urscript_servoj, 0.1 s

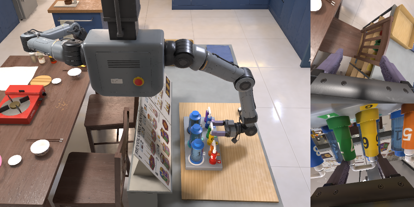R joints 14 66 -101 56 -15 101 -11, 78 -436 138, -2 100 -1, -100 -2 1, 69. L joints 76 63 -86 96 -48 -12 -46, 609 328 329, 52 -21 -83, 19 -91 36, 94. Torso joints 604. Base. Camera -1070 -200 1304, 76 6 -65, 6 -100 -2
servoj([0.2390, 1.1592, -1.7593, 0.9735, -0.2698, 1.7634, -0.1935]) # right
rq_move(68) # right
servoj([1.3285, 1.0952, -1.4984, 1.6824, -0.8375, -0.2065, -0.7975]) # left
rq_move(0) # left
set_torso([0.604])
set_base([0.000, 0.000, 0.0000])

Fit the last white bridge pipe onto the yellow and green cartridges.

servoj([0.2428, 1.1571, -1.7655, 0.9666, -0.2674, 1.7778, -0.1896]) # right
rq_move(38) # right
servoj([1.3262, 1.0931, -1.4992, 1.6814, -0.8340, -0.2078, -0.7972]) # left
set_torso([0.606])
set_base([0.000, 0.000, -0.0002])
